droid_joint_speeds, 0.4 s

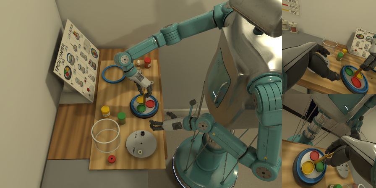R joints 62 11 -62 51 93 -100 -110, 447 -77 126, -3 7 -100, -82 57 7, 14, tips 15 33 125, 24 63 125, 7 61 125. L joints -12 27 -31 131 -16 -47 100, 376 93 152, 41 -71 -57, -86 -50 0, 80, tips 15 0 125, 21 -94 126, 4 -94 125. Torso joints 437. Base. Camera 478 749 1180, -1 -62 -79, -100 3 -1

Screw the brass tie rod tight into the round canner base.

[0.02, -0.04, -0.01, -0.05, -0.02, -0.05, -0.09, 0.95, 0.000, -0.003, -0.002, 0.000, -0.011, 0.000, 0.000, -0.003, 0.000, 0.00, 0.00, 0.00, 0.00, 0.00, 0.00, 0.00, 0.17, 0.000, 0.000, 0.000, 0.000, 0.000, 0.000, 0.000, 0.000, 0.000, 0.000, 0.000, 0.000, 0.000]
